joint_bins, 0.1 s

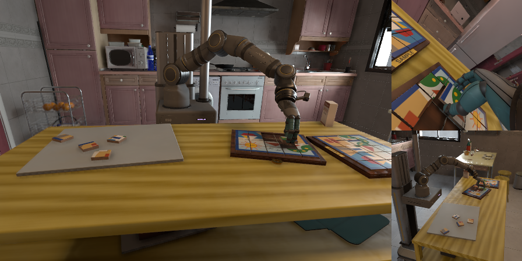R joints -55 52 -20 67 -34 45 83, 561 328 864, 13 -5 -99, 95 -29 14, 41, tips 12 12 105, 17 65 106, 3 65 105. Torso joints 490. Base. Camera 1123 -35 1095, -93 12 -33, 12 99 2

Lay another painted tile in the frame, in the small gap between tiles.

128 128 128 128 128 128 128 84 128 128 128 128 128 128 128 128 128 128 128 128 128
